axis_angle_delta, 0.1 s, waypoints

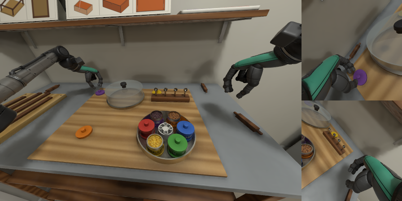R 573 -239 146, 1 0 -100, 94 34 1, 23, tips 15 27 124, 23 66 125, 6 66 125, -10 40 66, -22 39 60. L 763 399 63, 0 -1 -100, -94 34 -1, 25, tips 15 -27 124, 23 -67 125, 6 -67 125, -10 -41 66, -22 -39 60. Base. Camera 249 10 329, 81 10 -58, 10 -99 -4

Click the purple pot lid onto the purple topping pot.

right position: 0.0 0.1 0.0; gripper: 2.3; thumb: 0.0 0.0 0.0; index: 0.0 0.0 0.0; middle: 0.0 0.0 0.0; ring: 0.0 0.0 0.0; little: 0.0 0.0 0.0
left position: 0.1 -0.1 -0.4; rotation: 0.91 -0.09 0.41 0.1; gripper: 2.4; thumb: 0.0 0.0 0.0; index: 0.1 0.0 0.0; middle: 0.0 0.1 0.0; ring: 0.0 0.0 0.0; little: 0.0 0.0 0.0
base: 0.0 0.0 0.0
